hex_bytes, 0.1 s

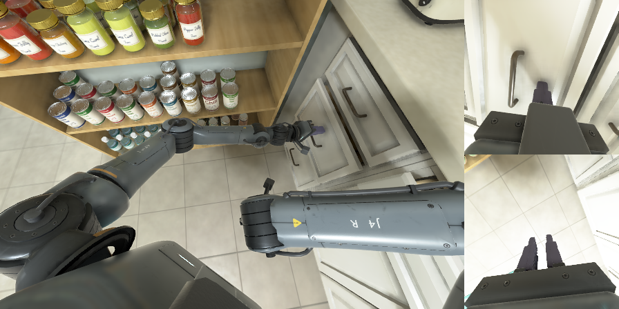R 88 574 12, 11 99 10, 98 -9 -18, 20. L 373 573 332, 95 21 22, 20 -98 5, 0. Base. Head 31 69. Camera 1184, 0 93 36, 100 0 0

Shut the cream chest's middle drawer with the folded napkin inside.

800800800800800800C937FE806838800800800FEA800800800800800
